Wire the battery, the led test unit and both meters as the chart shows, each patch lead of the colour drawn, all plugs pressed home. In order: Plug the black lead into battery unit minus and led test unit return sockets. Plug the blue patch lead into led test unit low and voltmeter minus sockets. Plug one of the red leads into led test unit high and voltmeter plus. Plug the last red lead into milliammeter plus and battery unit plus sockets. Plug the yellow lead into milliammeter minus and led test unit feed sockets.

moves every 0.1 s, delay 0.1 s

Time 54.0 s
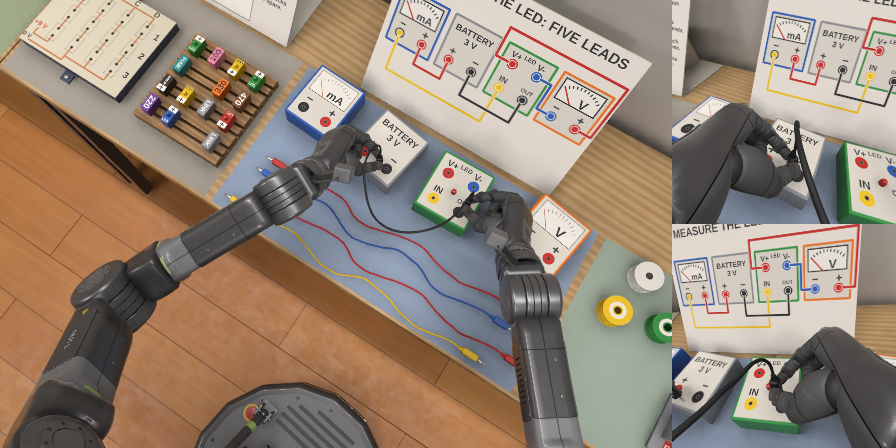C574 R553738325447571546566500576000t517536624i516556625m506545562r490543556l478542551e563695206 L514743347568573503500505400000t519463624i516443625m507455563r490457556l478459551e414725281

L509501498502500501500
L504502499
L500503500t502469485
L499503501
L498504501
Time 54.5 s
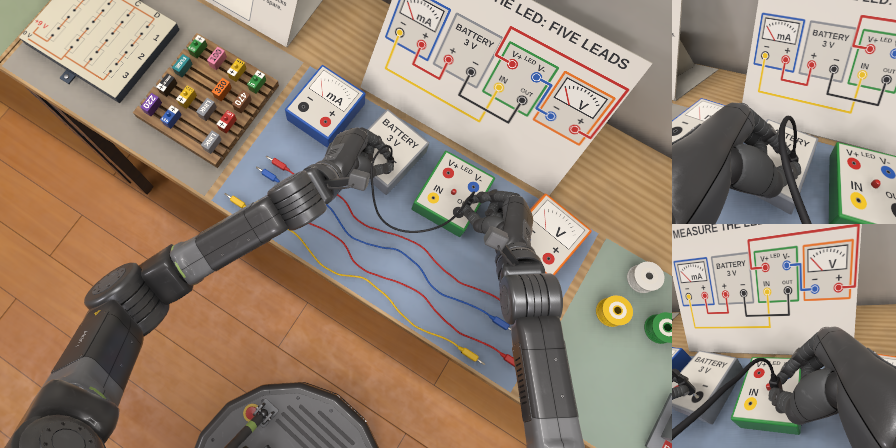C574 R553738325447571546566500576000t517536624i516556625m506545562r490543556l478542551e563695206 L517745347568574505500507400000t519463624i516443625m507455563r490457556l478459551e417725281

L498504502e498498502
L498504501
L500503499
L501504497t500469485
hold
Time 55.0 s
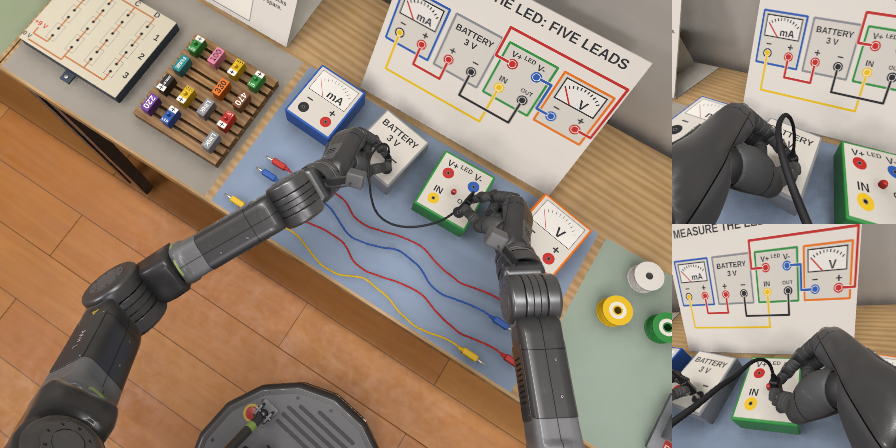C574 R553738325447571546566500576000t517536624i516556625m506545562r490543556l478542551e563695206 L517746348568573505500507400000t520463624i516443625m507455563r490457556l478459551e416725281

hold
Lt500470485i507531483
hold
hold
Rt503531485
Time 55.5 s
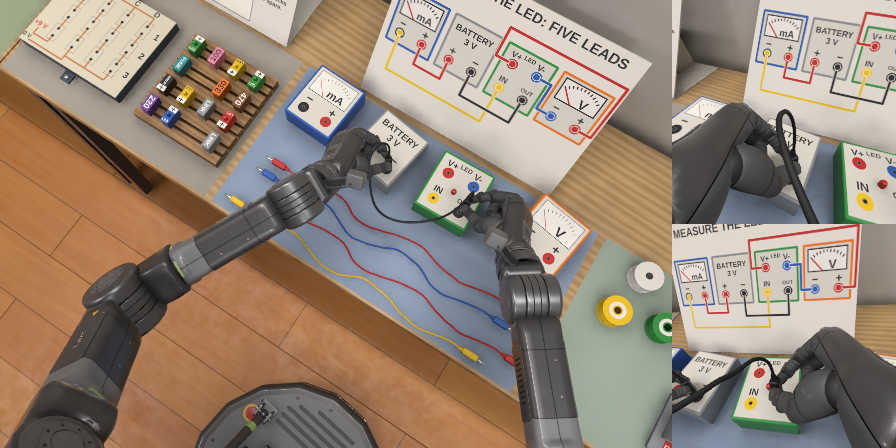C574 R553738325447571546566500576000t517536624i516556625m506545562r490543556l478542551e563695206 L517746348568573506500508400000t519463624i516443625m507455563r490457556l478459551e416725281

Lt499470486
hold
L500501497
L500497497
L500494498500500501500t498470486
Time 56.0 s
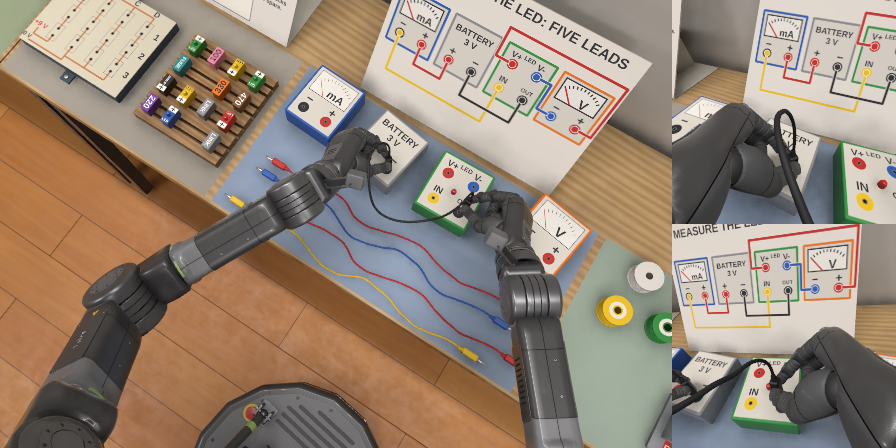C574 R553738325447571546566500576000t516536623i516556625m506545562r490543556l478542551e563695206 L517746348568573505500507400000t519463624i516443625m507455563r490457556l478459551e416725281

L501492498501500502500
L501492498502500502500
L502495496502500503500
L502498496502500502500t508470486
hold
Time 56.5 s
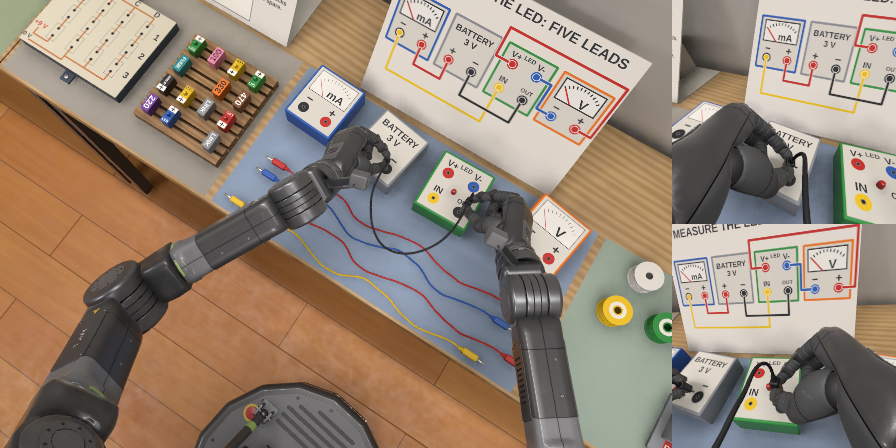C574 R553738325447571546566500576000t515536623i516556625m506545562r490543556l478542551e563695206 L517744347565575507500509400000t508463623i516444625m507455563r490457556l478459551e417725282

L500498498t512470486
hold
hold
Lt512469485i506530484
hold
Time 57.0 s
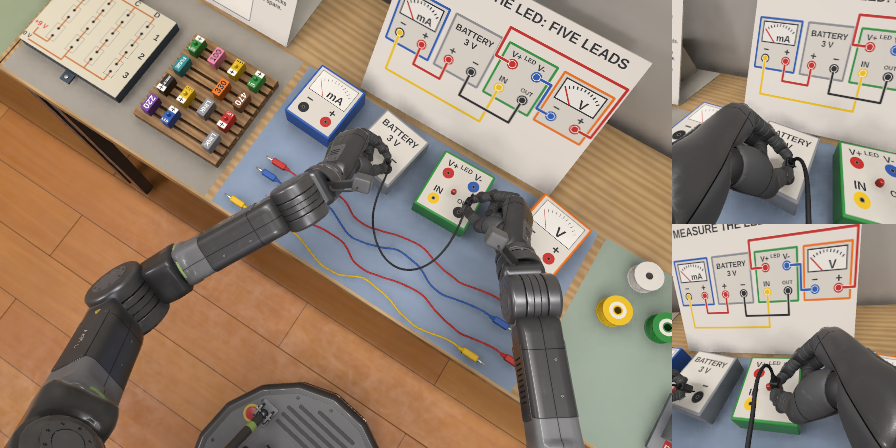C574 R553738325447571546566500576000t515536623i516556625m506545562r490543556l478542551e563695206 L517744347565576507500510400000t509463623i516444625m507455563r490457556l478459551e417725282

hold
Lt513469485
hold
hold
hold
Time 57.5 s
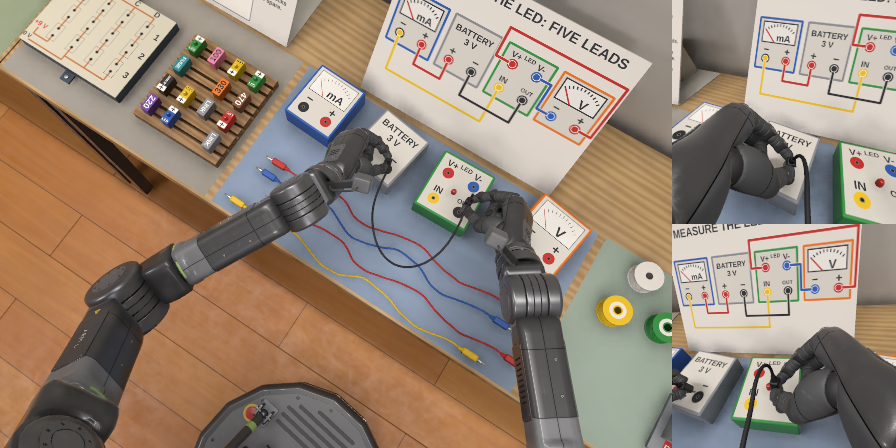C574 R553738325447571546566500576000t515536623i516556625m506545562r490543556l478542551e563695206 L517744347565576507500510400000t513464624i517444625m507455563r490457556l478459551e417725282

hold
hold
hold
hold
hold
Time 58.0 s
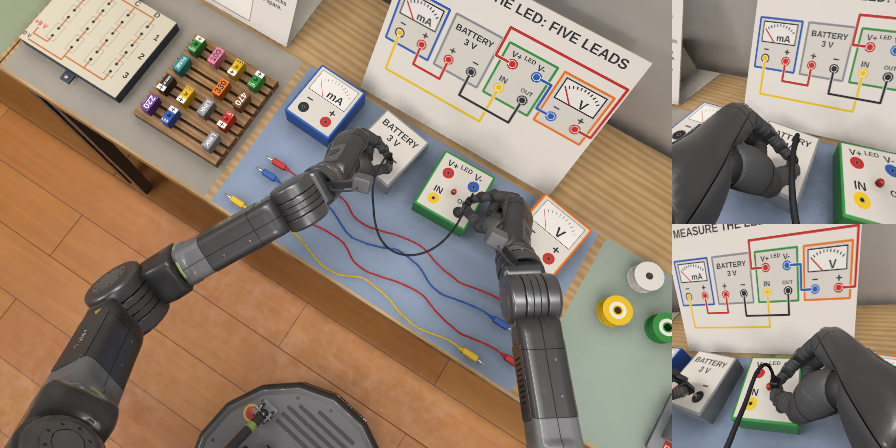C574 R553738325446571546566500576000t515536623i516556625m506545562r490543556l478542551e563695206 L517744347565576507500510400000t519464624i516444625m507455563r490457556l478459551e417725282

hold
hold
Lt502468485i506529484
hold
hold
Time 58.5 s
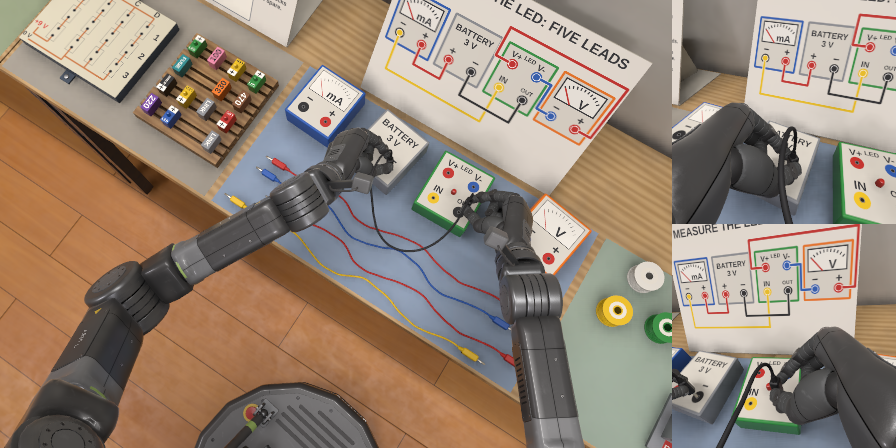C574 R553738325447571546566500576000t515536623i516556625m506545562r490543556l478542551e563695206 L517744347565576507500510400000t519464624i516444625m507455563r490457556l478459551e417725282

hold
Lt501469485i506530484
L500499499501500500500
L499501500504500500500
L499503500506500500500
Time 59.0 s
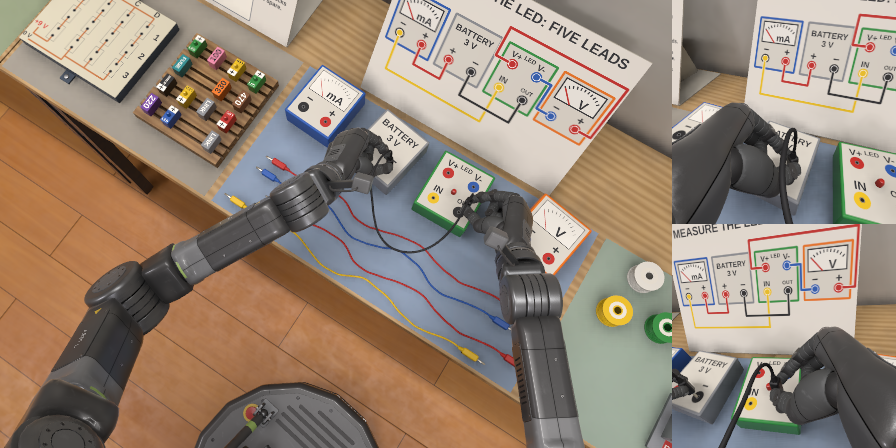C574 R553738325447571546566500576000t515536623i516556625m506545562r490543556l478542551e563695206 L517744347565575508500511401000t519464624i516444625m507455563r490457556l478459551e417725281

L498503501
L498503501
L498503502t500469485
L499504501
L500504500
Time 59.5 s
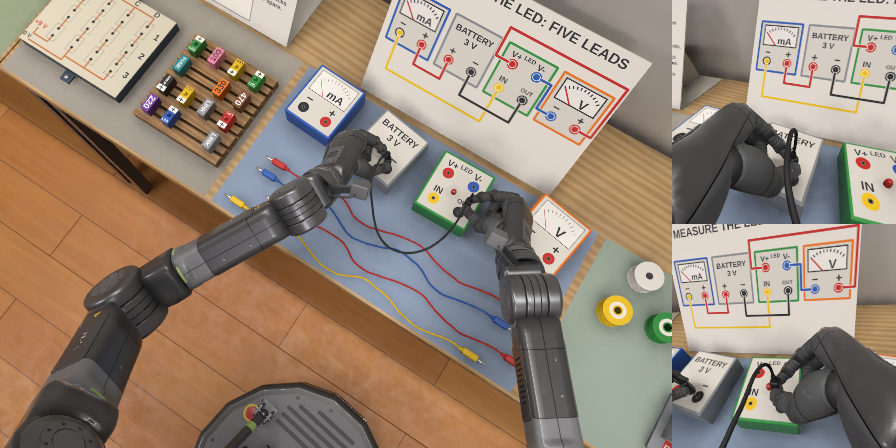C574 R553738325447571546566500576000t515536623i516556625m506545562r490543556l478542551e563695206 L517746348565575511500515401000t519464624i516443625m507455563r490457556l478459551e416726280

L500504498
hold
L500502499
hold
hold
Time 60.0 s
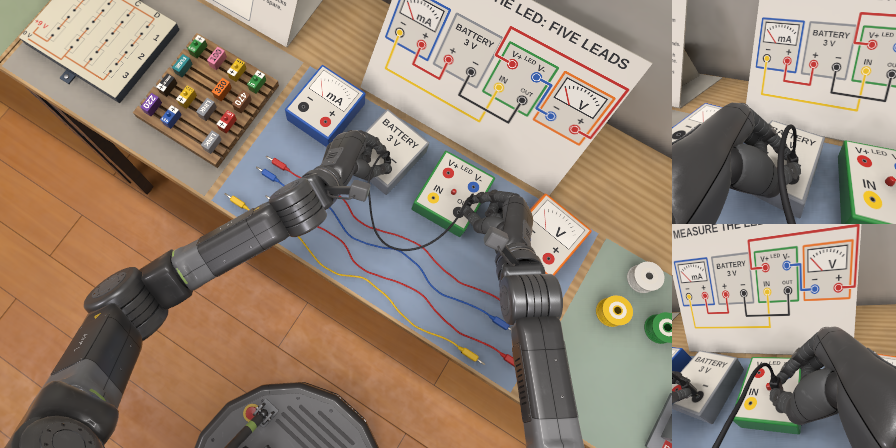C574 R553738325447571546566500576000t515536623i516556625m506545562r490543556l478542551e563695206 L517748348565575511500515401000t519464624i516443625m507455563r490457556l478459551e417726280

L500503498
L500506498t498469485i506531483
L499509498501500500500
L499509498502500500500
L498512498502500501500
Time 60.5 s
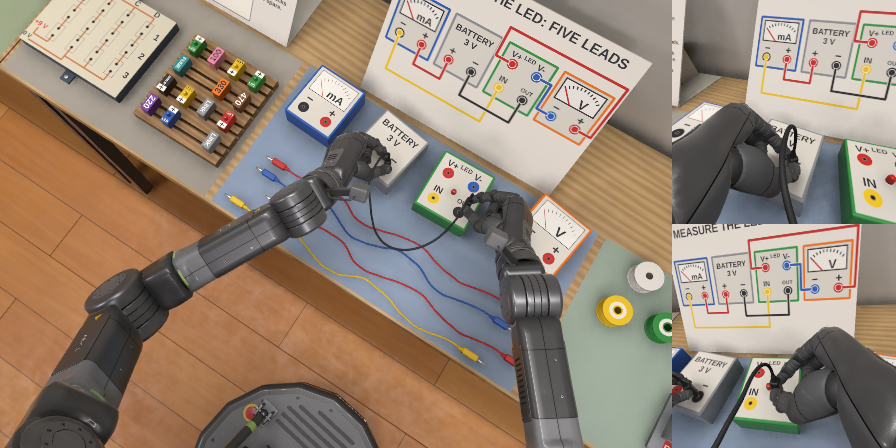C574 R553738325447571546566500576000t515536623i516556625m506545562r490543556l478542551e563695206 L517749348566574512500516401000t518464624i516443625m507455563r490457556l478459551e416727279

L499513498503500501500
L499513498
L498513498502500501500
L498514499
L498515499
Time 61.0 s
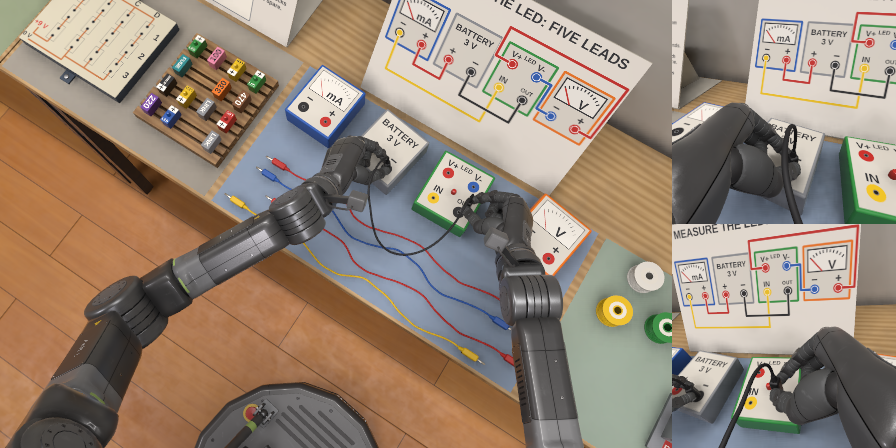C574 R553738325447571546566500576000t515536623i516556625m506545562r490543556l478542551e563695206 L516750348567573515499521402000t519463624i517443625m507455563r490457556l478459551e416729277

L498516499500499502500t501469484i506531483
L498516499
hold
L499514500
hold
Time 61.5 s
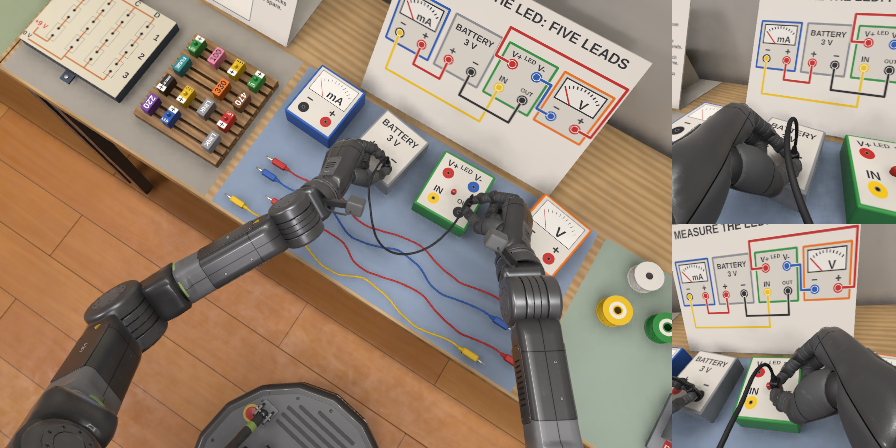C574 R553738325447571546566500576000t515536623i516556625m506545562r490543556l478542551e563695206 L516751347567573516499523403000t522461623i516442625m507455563r490457556l478459551e416729276

hold
L500509501497499502500t498485494i503517493
L501504502495499502500t499500500i500501500
L502500503494499502500t500501500i500499500e502492510
L502496504495500501500t500501500i500499500
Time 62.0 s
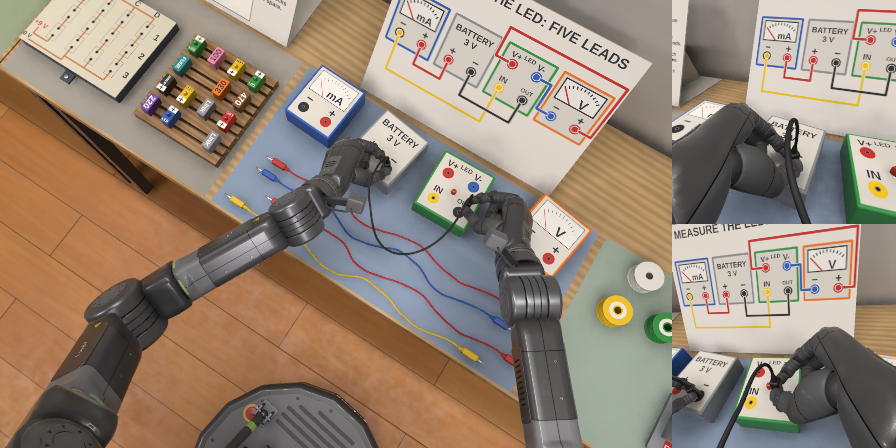C574 R553738325447571546566500576000t515536623i516556625m506545562r490543556l478542551e563695206 L516752348566574513500518402001t523464623i516441626m507455563r490457556l478459551e416728277

L501494502497500501500t499500500i499498500
L500494500t499500499i499497500
Lt497502500i500496500m500501504r500502504l500500502
Lt494504500i500497500r500501504l500501503
Lt493505501i500498500m500501508r500502507l501502506
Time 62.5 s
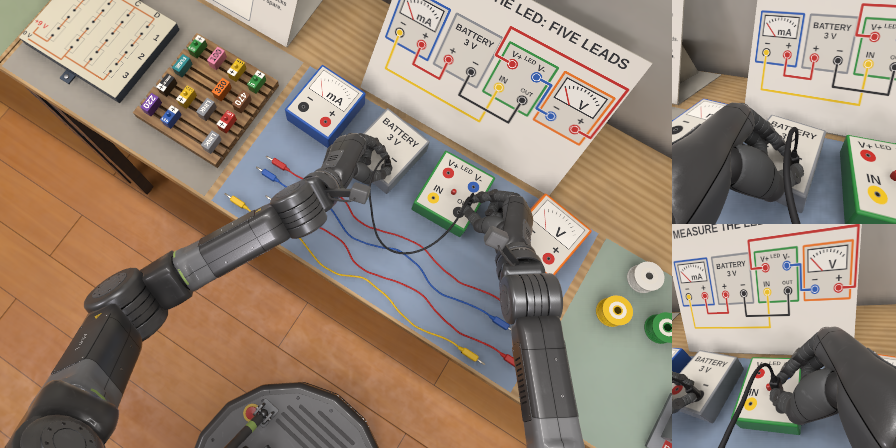C574 R553738325447571546566500576000t515536623i516556625m506545562r490543556l478542551e563695206 L516751348565575511499516401008t518469624i516437626m507456566r490458559l478460553e416727280

Lt496503501m500500505
Lm499499504r500500503l500500503
R500495498501501500500 L500498499m499500502r500500502l500500502
R499488498501503500500 L498496498m500500502r500500502l500500502
R499476497500505500500 L495492498m500500502
